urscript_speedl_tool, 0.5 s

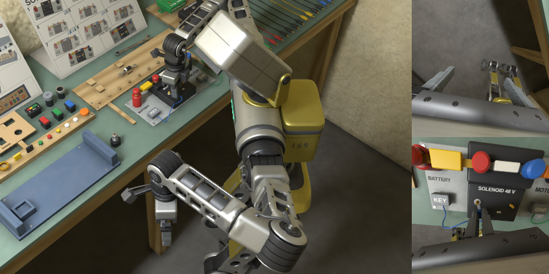R -50 1365 1341, 2 100 -1, 40 0 92, 8. L -50 1164 718, 0 100 0, -5 0 100, 110. Base. Camera 2279, 3 76 64, 100 -4 0

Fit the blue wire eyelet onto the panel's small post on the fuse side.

speedl(in_tool([0.003, -0.015, 0.000, 0.01, 0.00, 0.59]), a=5) # right
rq_move(255) # right
speedl(in_tool([0.000, 0.000, 0.000, 0.00, 0.00, 0.00]), a=5) # left
rq_move(0) # left
set_base([0.000, 0.000, 0.000])
